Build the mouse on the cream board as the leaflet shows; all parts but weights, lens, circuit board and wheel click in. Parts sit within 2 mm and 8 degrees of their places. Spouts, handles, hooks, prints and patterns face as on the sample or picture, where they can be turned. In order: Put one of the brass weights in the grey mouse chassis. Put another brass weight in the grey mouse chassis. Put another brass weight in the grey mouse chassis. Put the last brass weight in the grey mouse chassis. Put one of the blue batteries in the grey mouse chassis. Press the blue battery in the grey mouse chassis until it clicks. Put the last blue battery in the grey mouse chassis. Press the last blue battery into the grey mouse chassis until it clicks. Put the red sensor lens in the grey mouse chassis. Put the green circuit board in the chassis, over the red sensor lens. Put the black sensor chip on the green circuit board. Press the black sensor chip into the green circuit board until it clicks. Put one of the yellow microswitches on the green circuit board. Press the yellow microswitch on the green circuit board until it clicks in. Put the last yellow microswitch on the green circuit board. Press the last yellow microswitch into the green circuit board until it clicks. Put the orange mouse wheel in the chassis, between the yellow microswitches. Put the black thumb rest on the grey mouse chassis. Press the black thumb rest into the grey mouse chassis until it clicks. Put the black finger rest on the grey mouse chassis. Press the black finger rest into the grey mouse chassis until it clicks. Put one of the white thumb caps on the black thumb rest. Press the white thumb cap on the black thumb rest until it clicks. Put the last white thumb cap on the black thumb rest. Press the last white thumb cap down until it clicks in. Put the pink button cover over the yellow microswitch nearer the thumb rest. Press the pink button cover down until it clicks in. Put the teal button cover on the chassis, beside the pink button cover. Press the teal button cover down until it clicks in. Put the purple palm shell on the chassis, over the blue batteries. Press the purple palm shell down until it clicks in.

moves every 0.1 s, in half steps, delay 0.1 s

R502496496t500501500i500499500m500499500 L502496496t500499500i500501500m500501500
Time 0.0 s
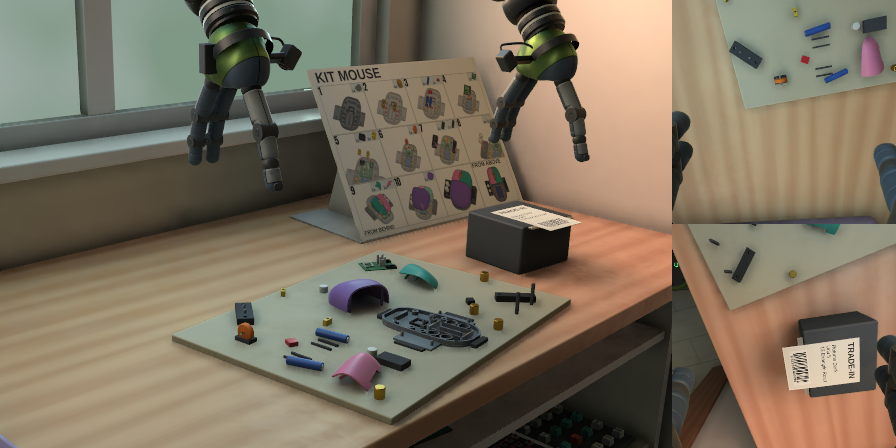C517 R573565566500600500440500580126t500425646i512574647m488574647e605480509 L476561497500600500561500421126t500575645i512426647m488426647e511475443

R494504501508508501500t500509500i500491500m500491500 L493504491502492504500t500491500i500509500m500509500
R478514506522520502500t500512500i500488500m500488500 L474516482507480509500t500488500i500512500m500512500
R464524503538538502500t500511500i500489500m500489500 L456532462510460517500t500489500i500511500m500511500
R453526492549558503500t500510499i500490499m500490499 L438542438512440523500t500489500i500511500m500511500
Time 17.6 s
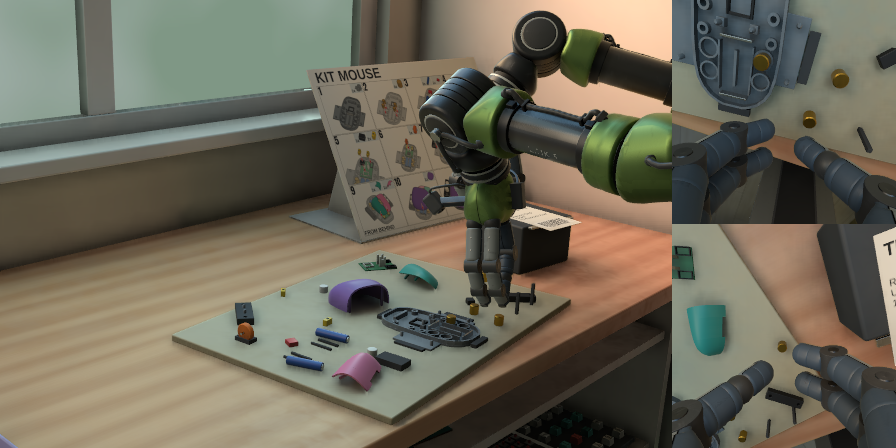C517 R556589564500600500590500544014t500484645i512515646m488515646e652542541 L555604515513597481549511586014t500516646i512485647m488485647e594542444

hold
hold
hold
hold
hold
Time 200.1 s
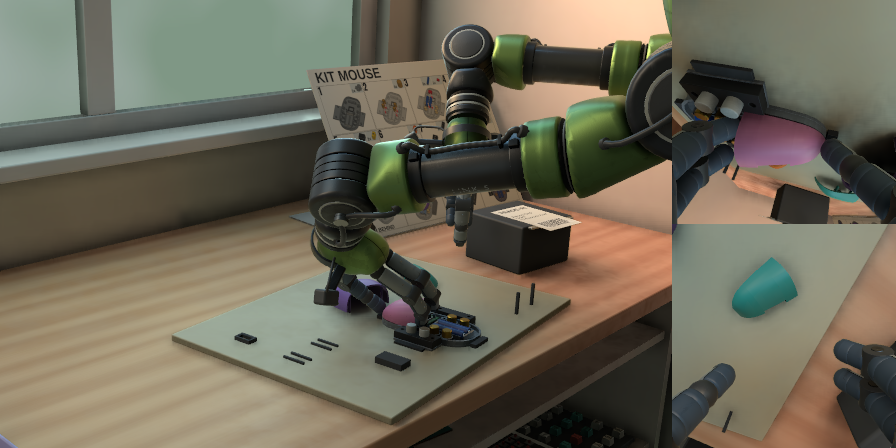C517 R547595560500600500510500600071t500456646i512543646m488543647e630530549 L524609515554576535428520567059t500535645i512461647m488456647e582533454

Lt500501501
Li500503500
hold
Lt500501500
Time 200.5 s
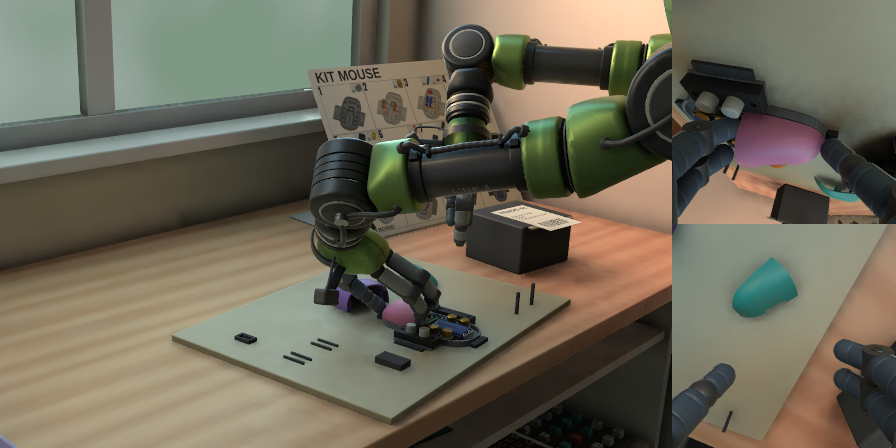C517 R547595560500600500510500600071t500456646i512543646m488543647e630530548 L524609515554577536428519567059t500535646i512462647m488456647e582533454

Lt500501499
hold
Li500503500
hold
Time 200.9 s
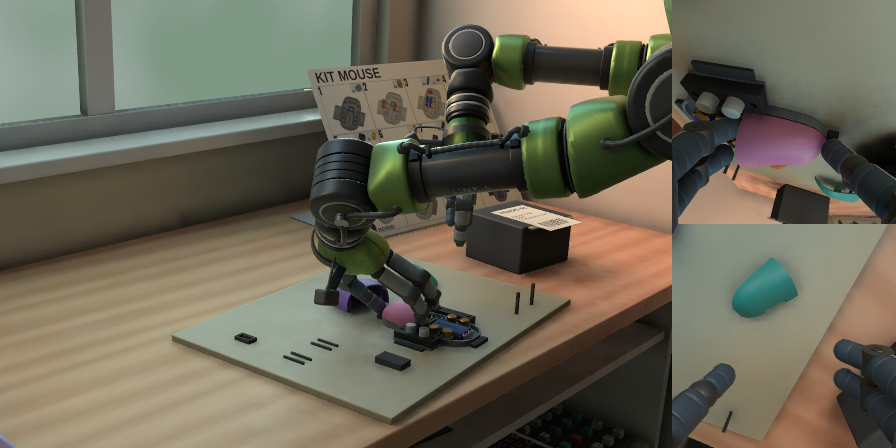C517 R547595560500600500510500600071t500456646i512543646m488543647e630530549 L524609515554576535428520567060t500536645i512462647m488456647e582533454

hold
Lt500500501
Lt500499501
Lt500505500i500496500
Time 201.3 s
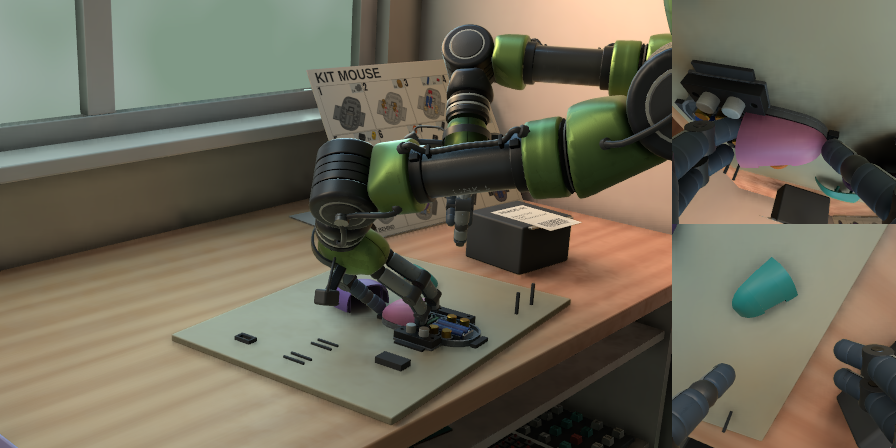C517 R547595560500600500510500600071t500456646i512543646m488543647e630530549 L524609515554576535428520567059t500536645i512463647m488456647e582533454

Lt500505500
Li500496500
Lt500505500i500496500
Lt500505500i500498500
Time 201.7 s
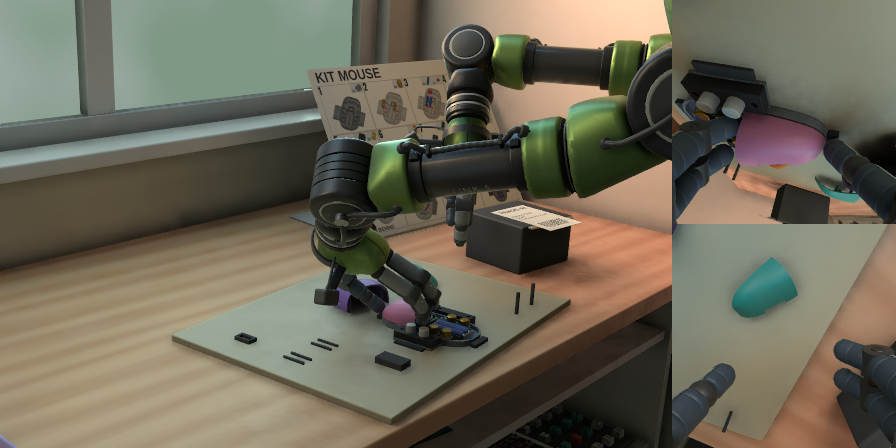C517 R547595560500600500510500600071t500456646i512543646m488543647e630530549 L524609515554577535428520567064t500538645i512459647m488456647e582533454

Lt500505500
Lt500503500
hold
hold
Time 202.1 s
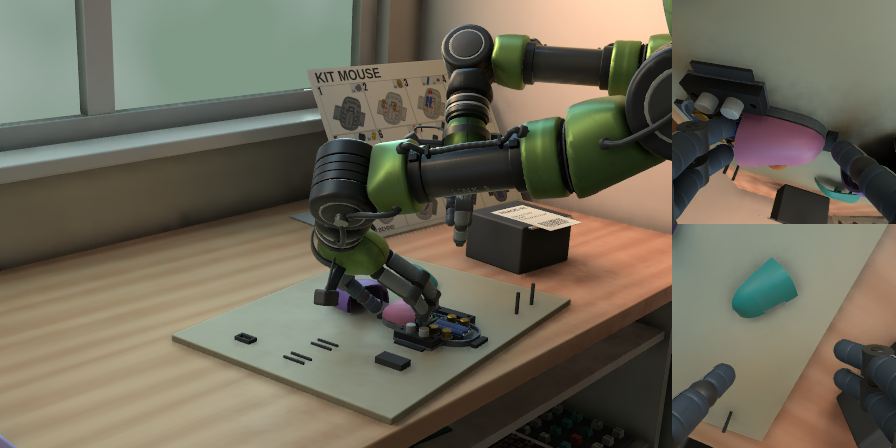C517 R547595560500600500510500600071t500456646i512543646m488543647e630530549 L524609515554577535428520567069t500543645i512458647m488456647e582533454

hold
L502492500
L502482500
L504462498498502504500
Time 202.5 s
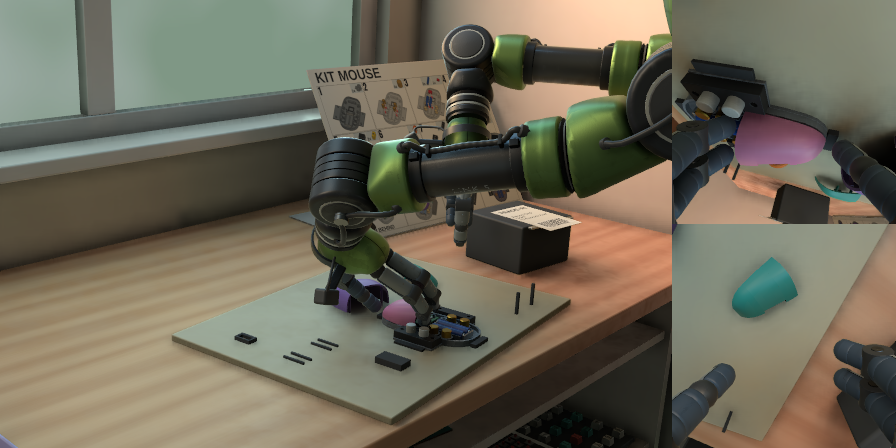C517 R547595560500600500510500600071t500456646i512543646m488543647e630530549 L524608515554577535428520567070t500544645i512458647m488456647e582533454

L509450493495504513500
L523454484489514533500
L536470473483522554500
L543486466476528565500
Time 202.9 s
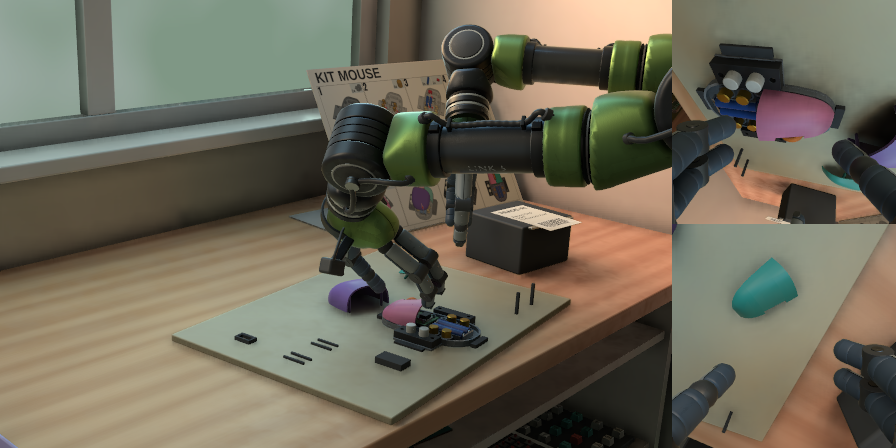C517 R547595560500600500510500600071t500456646i512543646m488543647e630530549 L526601513546584530429514569070t500544645i512458647m488456647e588533451

L545494464474530565500
L537500468479524550500
L530504475485518536500
L517506484492510519500
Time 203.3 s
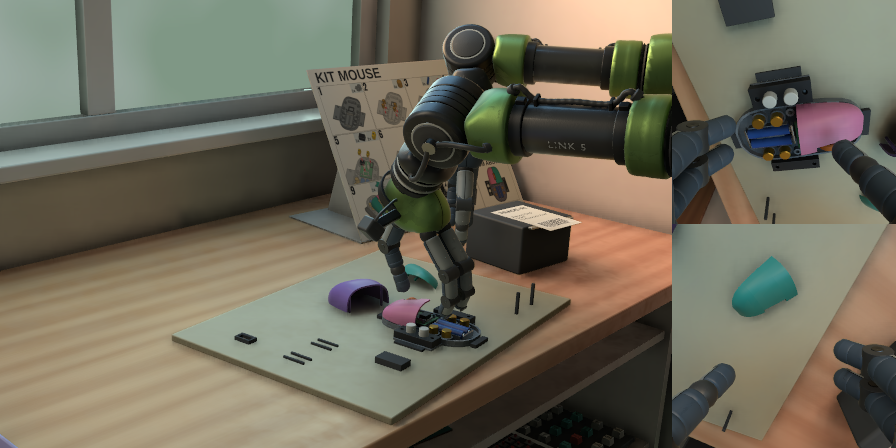C517 R547595560500600500510500600071t500456646i512543646m488543647e630530549 L532601507516598511439501579070t500544645i512458647m488456647e604531441

hold
hold
hold
hold
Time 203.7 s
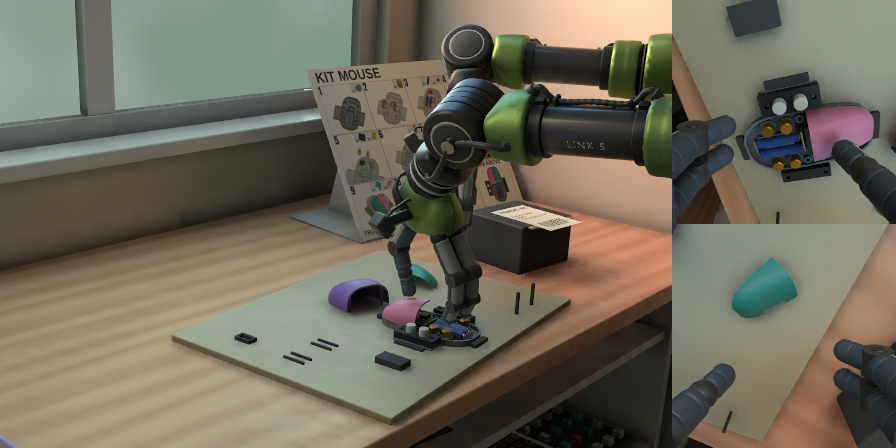C517 R547595560500600500510500600071t500456646i512543646m488543647e630530549 L533602505511599508441500581070t500544645i512458647m488456647e607530438

L502506500
L502514500
L502518500
L502518500
L502518498
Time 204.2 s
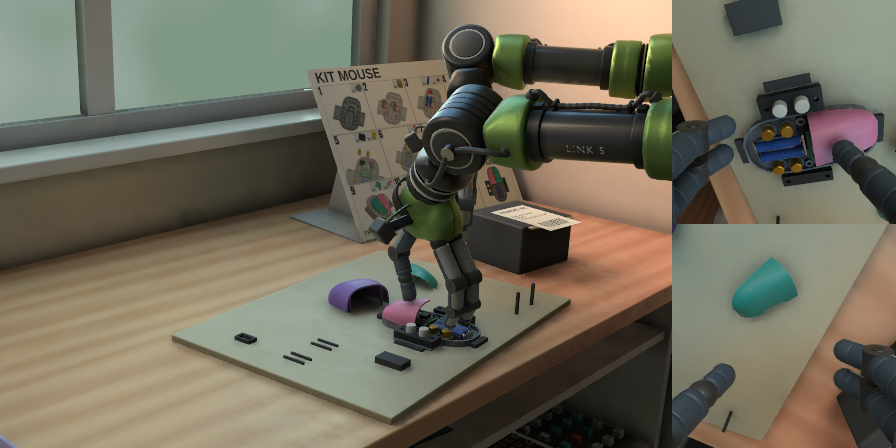C517 R547595560500600500510500600071t500456646i512543646m488543647e630530549 L533604505511599508441500581070t500544645i512458647m488456647e607530438

L504522496
L506526495t500498501
L508528495t500495502
Lt500492503
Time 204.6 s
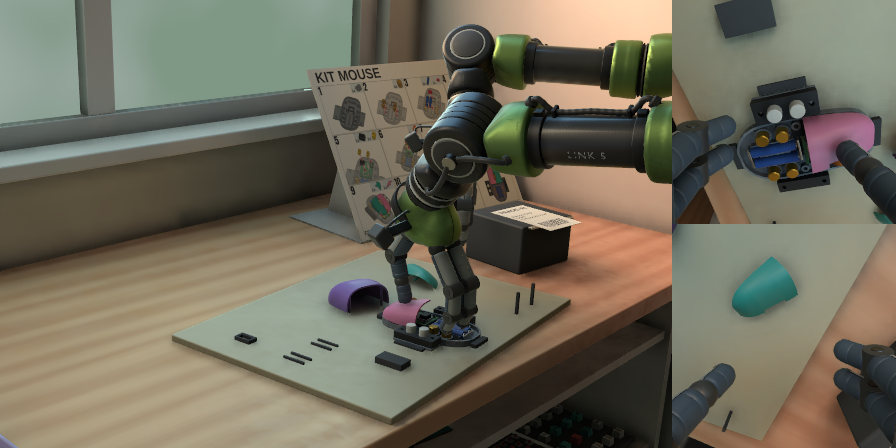C517 R547595560500600500510500600071t500456646i512543646m488543647e630530549 L532605506509599510441497581073t500547645i512458647m488456647e607530439

Lt500488503
L509510493t500483502
L509496493t500479500
L509484493
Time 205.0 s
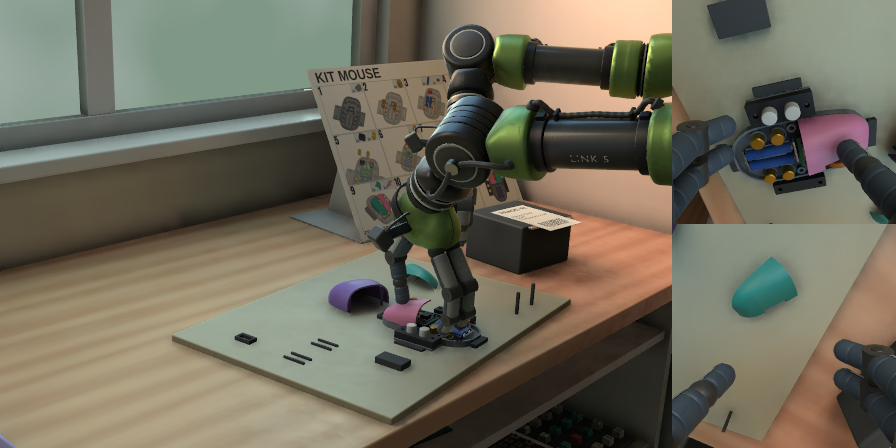C517 R547595560500600500510500600071t500456646i512543646m488543647e630530549 L532605506508599512441495581073t500547647i512458647m488456647e607530438

L509478493t500482499
L510482495t500487499
L506488497
hold
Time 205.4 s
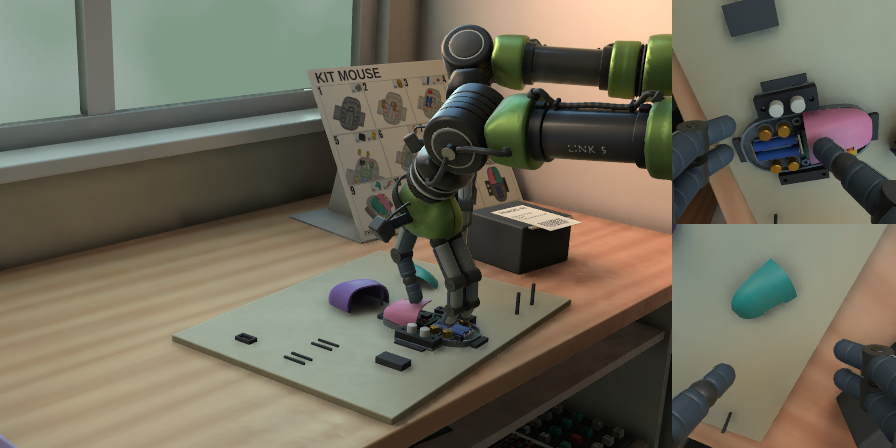C517 R547595560500600500510500600071t500456646i512543646m488543647e630530549 L533602505511599509441499581054t500528647i512458647m488456647e608530438

hold
hold
hold
hold
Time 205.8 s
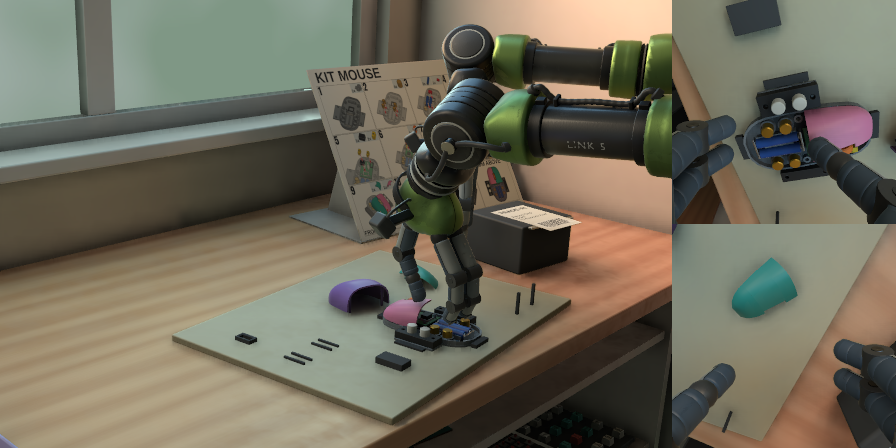C517 R547595560500600500510500600071t500456646i512543646m488543647e630530549 L533602505511599508441500581052t500526646i512458647m488456647e607530438

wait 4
L502504500
L502510500500498500500
L502516498
L502516498
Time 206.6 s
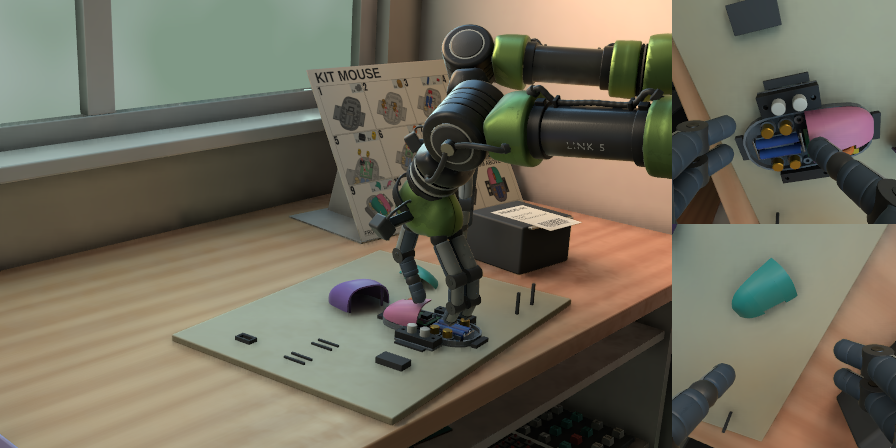C517 R547595560500600500510500600071t500456646i512543646m488543647e630530549 L533602505511599508441500581052t500526646i512458647m488456647e607530438

L504518498
L504522498
L504526496
L503530494
